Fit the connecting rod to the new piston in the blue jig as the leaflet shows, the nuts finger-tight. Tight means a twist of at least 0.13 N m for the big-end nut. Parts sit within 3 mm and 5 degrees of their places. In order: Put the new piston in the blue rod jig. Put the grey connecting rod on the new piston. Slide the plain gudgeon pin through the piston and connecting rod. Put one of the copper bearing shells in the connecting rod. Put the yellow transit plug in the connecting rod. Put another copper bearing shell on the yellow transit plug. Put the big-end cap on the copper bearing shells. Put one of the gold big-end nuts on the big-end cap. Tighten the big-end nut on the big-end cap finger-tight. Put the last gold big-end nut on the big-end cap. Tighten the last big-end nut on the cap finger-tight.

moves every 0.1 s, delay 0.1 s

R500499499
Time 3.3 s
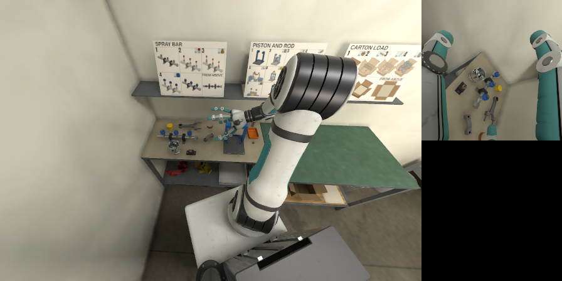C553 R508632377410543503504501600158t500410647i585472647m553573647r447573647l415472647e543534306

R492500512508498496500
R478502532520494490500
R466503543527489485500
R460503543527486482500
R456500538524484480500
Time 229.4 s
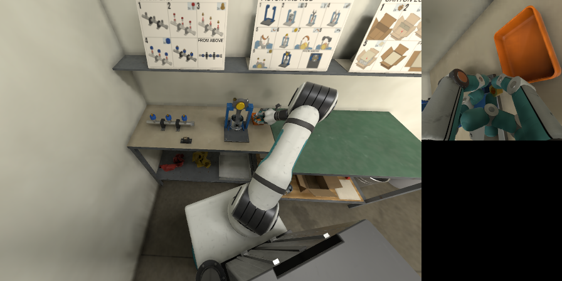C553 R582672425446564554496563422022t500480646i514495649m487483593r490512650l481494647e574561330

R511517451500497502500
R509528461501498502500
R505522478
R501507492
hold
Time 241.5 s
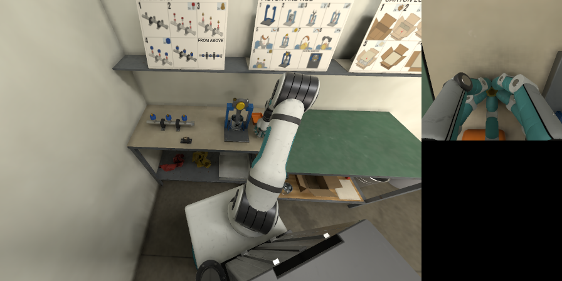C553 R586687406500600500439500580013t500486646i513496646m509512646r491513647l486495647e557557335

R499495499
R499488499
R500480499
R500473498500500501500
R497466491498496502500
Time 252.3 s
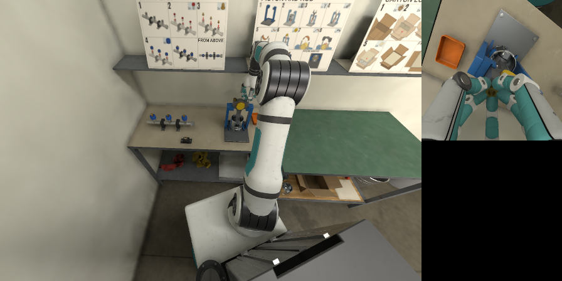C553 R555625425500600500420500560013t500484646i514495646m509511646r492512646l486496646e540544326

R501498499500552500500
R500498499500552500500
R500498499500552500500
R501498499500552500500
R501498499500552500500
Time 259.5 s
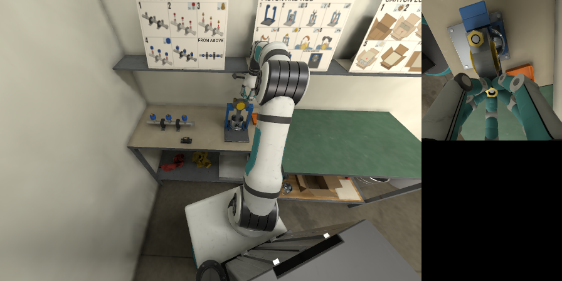C553 R555626425500600499595500532014t500486646i514495646m509513646r491512646l486495646e540545326

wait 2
R501497499501499500500t500504498i495503497m496495497r504496497l504501498
R501496499502498500500t500501499i498501499m499498499r501499499l501500499
R501496499501494500500t500499500i501500500m500501500r500501500l499500500
R501497499500487500500m500501500r500501500
R500499499500472500500t500499500i501500500m501501500r500501500l499500500
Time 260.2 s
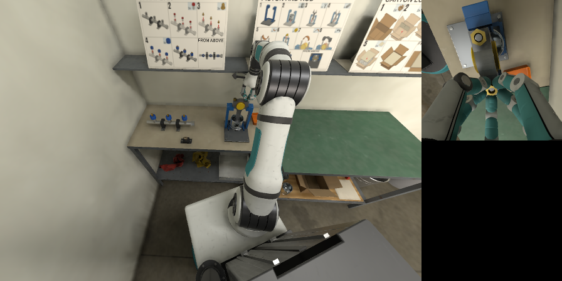C553 R555625425500600500591500541017t500484647i516495647m510514647r490513646l485494647e540544326

R500500499500457500500r499501500
R500500499500449500500t500497500i503499500m502503500r498503500l497499500
R500500499500448500500t500497500m501502500l497499500
R500500499500448500500r499501500
R500499499500448500500m501500500r499501500l498500500
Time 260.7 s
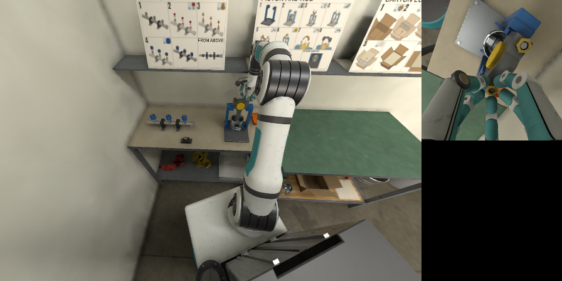C553 R555625425500600500525500597023t500481647i518494647m511516647r488516646l482493647e540544326

R500499499500448500500t500499500m501500500
R500499499500448500500i501500500
R501499499500448500500
R501499499500448500500
R500499499500448500500
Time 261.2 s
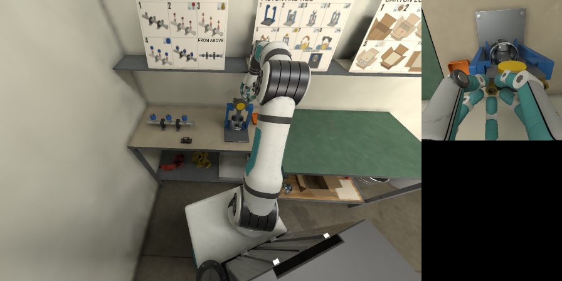C553 R555625425499600500435500576024t500480647i519494647m512516647r488516646l481494647e541545326

R500499499500448500500
R500499499500448500500
R500499498500449500500
R500499498500449500500
R500499499501448500500
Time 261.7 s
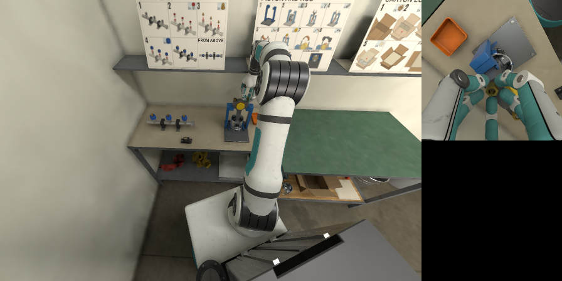C553 R555625425500600499400500490024t500480647i519494647m512516647r488516646l481494647e541545326

R500499499501448500500
R500498499500448500500
R500499499500461500500
R500500499500482500500
hold
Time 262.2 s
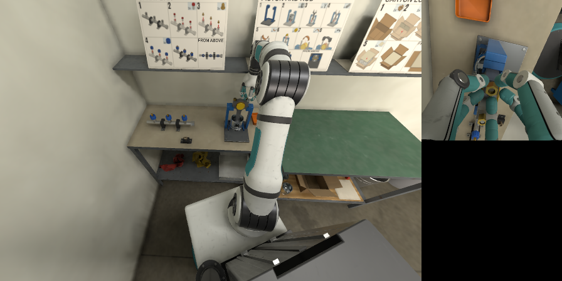C553 R555625425500600500433500426024t500480647i519494647m512516647r488516646l481494647e540545326

hold
hold
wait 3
R500500499500502500500t500503500i498501500m499499500r501499500l502501500
R500501499501505500500t500506500i495501500m497496500r503497500l505502500
R500501499501507500500
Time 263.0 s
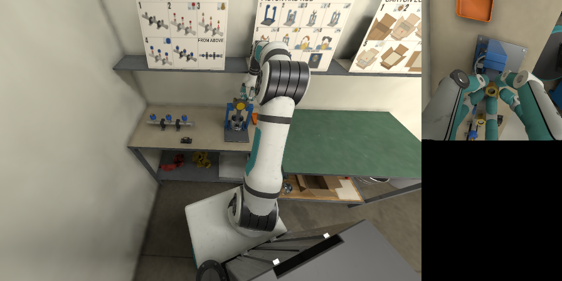C553 R555625425500600500431500427023t500481647i519494647m512516647r488516646l482494647e540544326

R500499499500511500500t500506500i495502500m497496500r503496500l505502500
R500499499500527500500t500500499i495502500m497496500r503496500l501500500
R500500499500543500500t500503498i498501499m498498499r501499499l503501498
R500500499500550500500t500506497i494502496m495495496r503495496l508502496
R501500499500552500500t500509496i490504493m493492493r505491494l512503493
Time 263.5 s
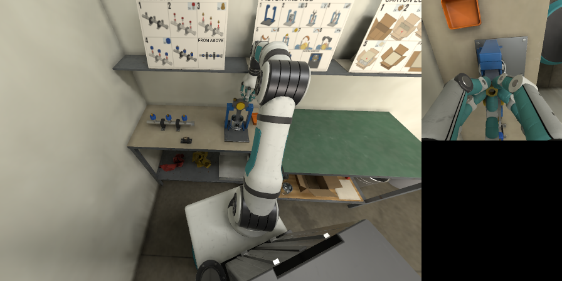C553 R555625425500600500409500459015t500484647i514495648m510512648r491514647l484495647e540544326

R500499499500552500500t500510495i488504492m491490492r507489493l514504492
R500499499500552500500i489504493
R500499499500552500500t500508496r506489493l512504493
R500498499500552500500i490504494m491491493
R500498499500552500500
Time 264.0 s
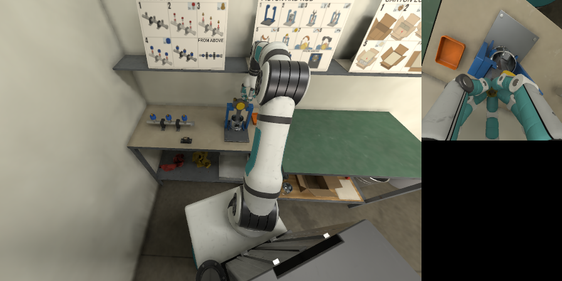C553 R555626425500600500420500560013t500486646i513495646m509511646r492513646l486495646e540545326

R500499499500552500500
R500499499501552500500
R500499499501552500500
R501498499500552500500
R501499500500552500500
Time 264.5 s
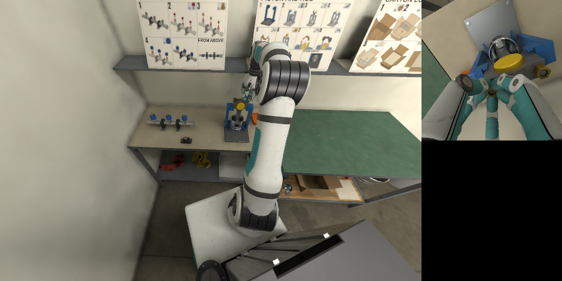C553 R555626425500600500494500600013t500486647i513495646m509511646r491513646l486495646e540544326

R501499499500552500500
R501498499500552500500
R501499499500552500500
R501499499501552500500
R501498499501539500500m490492493r505488493l511505493
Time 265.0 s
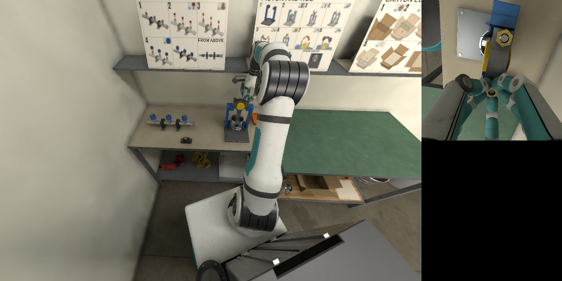C553 R555626425500600499584500554013t500486647i513495646m509511646r491513646l486495646e541545326

R501498499500518500500
hold
hold
R501498498501498500500t500506497i493503496m493494495r504492495l508504495
R501498498501497500500t500502499i498501499m498498499r501498499l502501499
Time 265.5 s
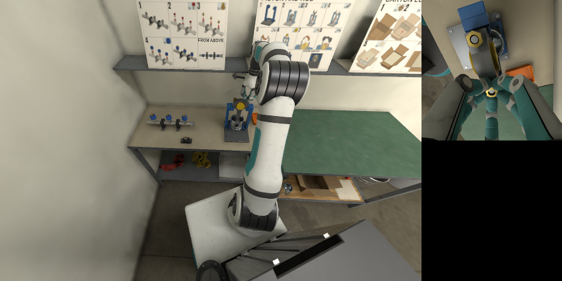C553 R555626425500600500595500531013t500486647i513495646m509511646r491513646l486495646e541545326

R501498499501493500500t500499500i501500500m500501500r500501500l499500500
R501498499500486500500
R500498499500471500500t500499500m501501500r500501500
R500499499500456500500i501499499r499501499l500500499
R500499499500449500500t500497499i503498499m502502499r498503499l497499499
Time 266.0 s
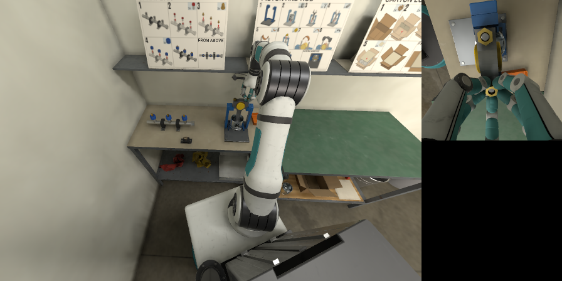C553 R555625425500600500585500552017t500484647i515495646m509513647r491514646l484494647e541544326

R501499499500448500500t500496499i504498500m502503500r498502500l496499500
R501499499500448500500t500497499l497499500
R500499499500448500500t500498500
R500500499500448500500
R500500499500448500500
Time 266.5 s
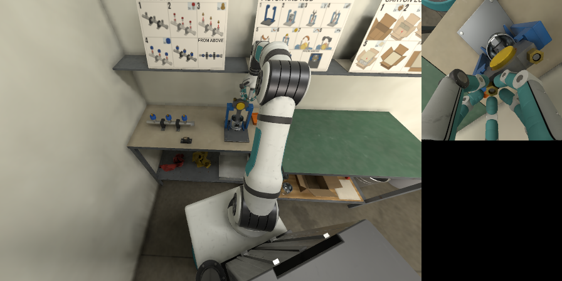C553 R555625425499600500497500600024t500480646i519493646m512516646r489516646l481493646e541545326

R500499499500448500500
R500498499500448500500
R500499499500448500500
R500499499500448500500
R500499499500448500500
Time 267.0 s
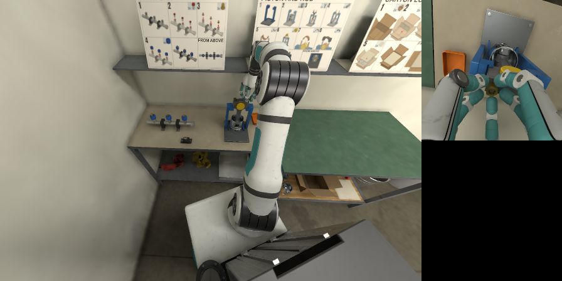C553 R555626425500600499416500554024t500480646i519493646m512516647r488516646l481493646e541545326

R500499499501448500500
R500499499501448500500
R500498498500448500500m500501500
R500499499500448500500
R500499499500448500500
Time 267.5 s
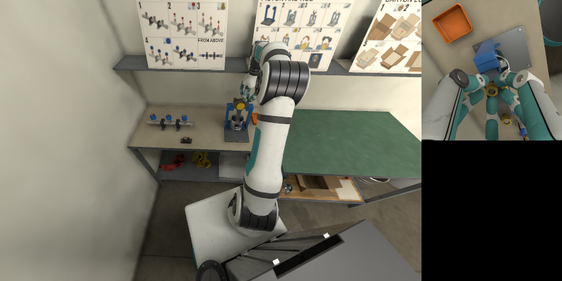C553 R555625425500600499408500461024t500480646i519493646m512516647r488516646l481493646e540545326

R500499499500461500500
R500499499500482500500
hold
hold
Rr499501500
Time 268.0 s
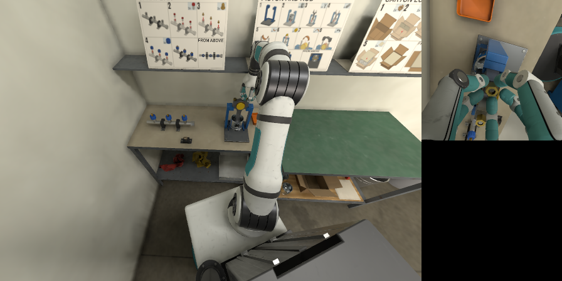C553 R555626425500600499434500425024t500479646i519493646m512517647r488516646l481493646e540545326

R501499499501502500500t500504500i497501500m498497500r501498500l503501500
R501500498501505500500t500505500i496502500m497496500r502497500l504502500
R501500498501507500500t500505500m497496500
R500500499500511500500t500505500i496502500m497496500r502497500l504502500
R500499499500527500500t500499500i496501501m498496500r502497501l504501501
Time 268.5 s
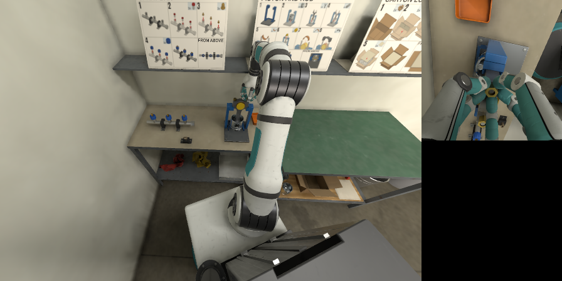C553 R555626425500600500426501433017t500484647i515495647m509513647r490514646l484495647e540544326

R500500499500543500500i498501500m500499499r502497500l500499500
R500500499500551500500t500504498i497501498m497497497r501498498l503500498
R500500499500552500500t500508497i493502495m494493495r504494496l508502495
R500499499500552500500t500510495i489504493m492490493r506491493l513504493
R500498499500552500500t500509495i488504493m491489493r506490493l513504493
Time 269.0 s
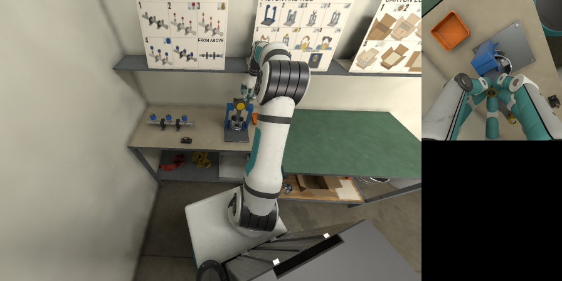C553 R555626425500600500400500505014t500486646i513495646m509511646r492513646l485496647e540544326

R500498499500552500500i489504494
R500498499501552500500r505490494
R501498499501552500500i490504494
R501498499500552500500
R501498499500553500500
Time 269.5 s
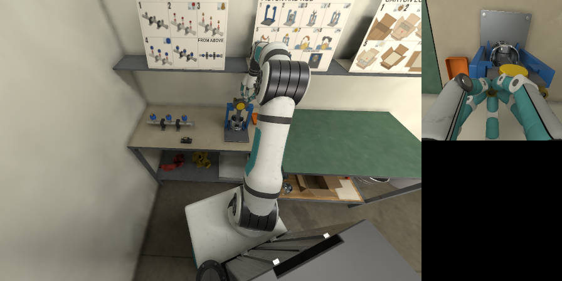C553 R555626425500600500456500590013t500486646i513495646m509511646r492513646l485496646e540545326

R501498499500553500500
R501498499500552500500
R501498499500552500500
R501498499501552500500
R501498499501552500500
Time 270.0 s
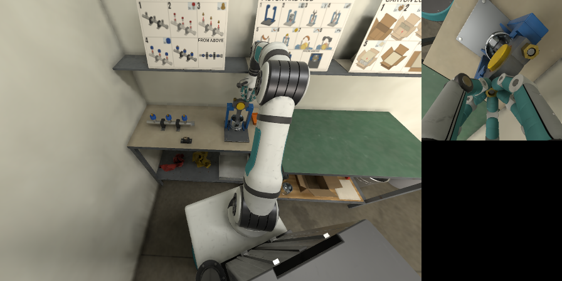C553 R555626425500600500549500587013t500486646i513495646m509511646r492513646l485496646e541545326

R501498499500552500500
R501498499500552500500
R501498499500539500500
R501498499500518500500t500509496i491505494m490490492r504490495
hold
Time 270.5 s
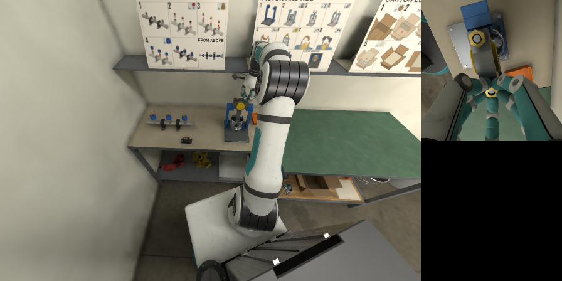C553 R555626425500600499595500532013t500486646i513495646m509511646r492513646l485496646e541545326

hold
Rm491491493r504491495
R501498498501499500500t500504498i496502498m496495497r502496498l506502497
R501497498501497500500t500499500i500499500m500499500r500500499l501500500
R501497498501493500500m501500500r500501500l499500500
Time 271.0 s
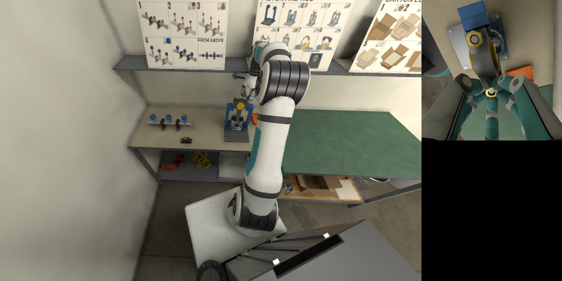C553 R555626425500600500595500532014t500485647i514495647m509511647r491513646l484495647e541544326

R500498499500487499500i500500499m500501500r499501500
R500499499500471499500t500500499i500500499m500501499l499500499
R500500499500456500500t500499499i501500499m501501499r499502500l498500499
R501499498500449500500t500497499i504499500m502503500r498503500l496499500
R501499498500448500500t500497499i504498500m502503500r499502500l497499500
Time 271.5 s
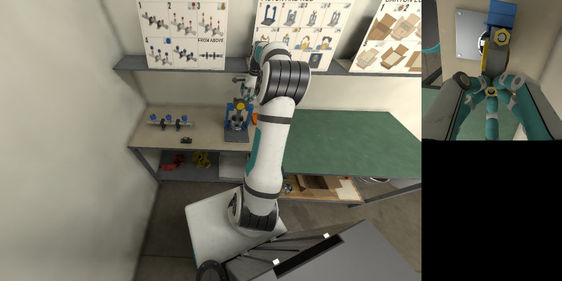C553 R555626425500600501560499580019t500482647i517495646m511513647r490515646l482495646e540544326

R500499499500448500500t500498500m502502500
R500499499500448500500i501499500m501502500
R500499499500448500500r499500500
R500499499500448500500
R500499499500448500500
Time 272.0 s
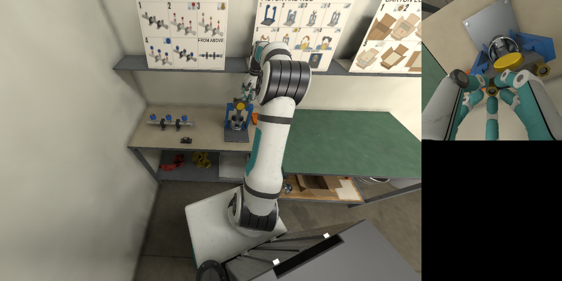C553 R555626425499600501468499595024t500480646i519493646m512516647r489516646l480494646e541544326

R500500499500448500500
R500499499500448500500
R500499499500448500500
R500499499500448499500
R500499499500448499500
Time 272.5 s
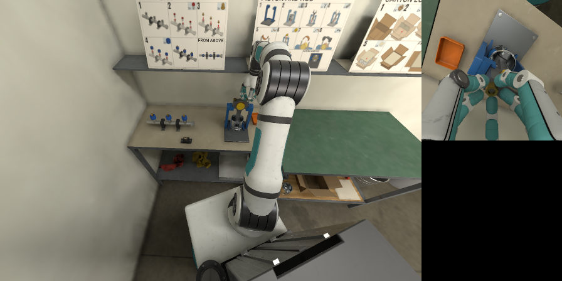C553 R555626425500600500404500528024t500480646i519493646m512516647r489516646l480494646e541545326

R500499499500448500500
R500499499500448500500
R500499499500448500500
R500499499500448500500
R500499499500461500500
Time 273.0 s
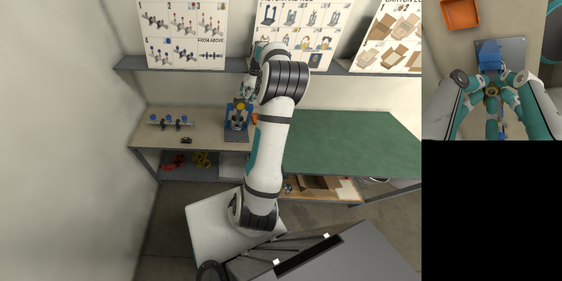C553 R555626425500600499423500437024t500480646i519493646m512516647r489516646l480494646e540545326

R500499499500482500500
hold
hold
R501499499501503501500t500502500i499501500m498498500r500499500l502500500
R501499499501505501500t500505500i496502500m497496500r502497500l505501500
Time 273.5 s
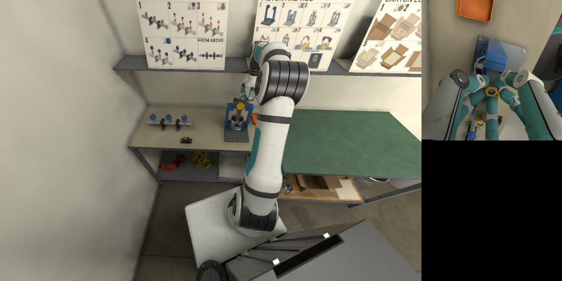C553 R555626425500600500433500426023t500480647i519494646m512516647r489516646l480494646e541545326

R500499499501507500500m497496500
R500500499501511500500t500505500i496501500m497496500r502497500l505501500
R500500499500527500500t500504500i496501500m499499499r502496500l505501500
R500500498500543500500t500500499i501500500r502496500l504501500
R500500498500551500500t500503498i497501498m497496497r502498498l503501498
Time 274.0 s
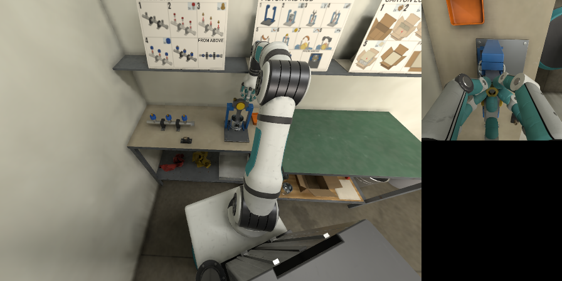C553 R555626425500600501409500459016t500485647i516495647m510514647r491513647l486495647e540544326

R500500498500552500500t500507496i492503495m494491495r504495495l507502495
R500499499500552500500t500510495i488504493m492489493r506492493l512504492
R500499499500552500500r506491494l512503493
R500499499500552500500m493490494
R500498499500552500500
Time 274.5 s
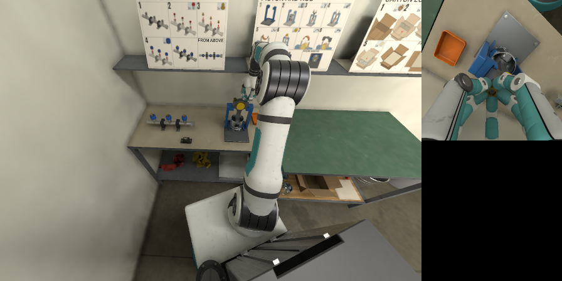C553 R555626425501600500414500551013t500485646i515495646m509512646r491512645l486496646e540544326

R500498499500552500500
R500498499501552500500
R500498499501552500500
R500498499500552500500
R500499499500552500500
